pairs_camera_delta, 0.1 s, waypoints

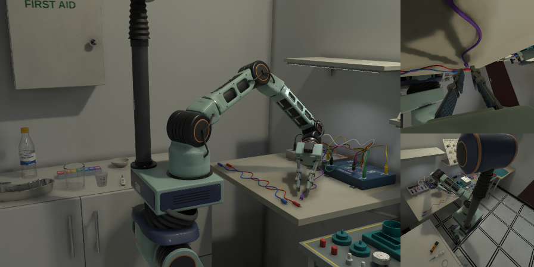R 364 184 1481, -30 70 -65, 94 8 -34, 21. Base. Camera 555, 0 -97 -23

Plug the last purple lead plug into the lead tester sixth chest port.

position x=-6 y=+18 z=-12 rotation rx=+0.2 ry=+0.2 rz=-0.4 | base forward=+0 left=+0 turn_left=+0.0
